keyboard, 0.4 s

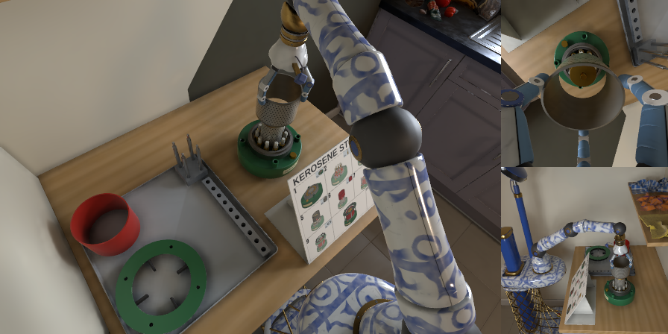R 104 501 567, -5 100 3, -95 -6 31, 111, tips 0 -65 147, 54 31 147, -55 30 147. Base. Camera 1636, 4 84 54, 100 -5 0

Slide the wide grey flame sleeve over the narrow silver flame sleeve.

> a1 f22 s1 x15 thumb -1 0 0 middle 0 1 -1
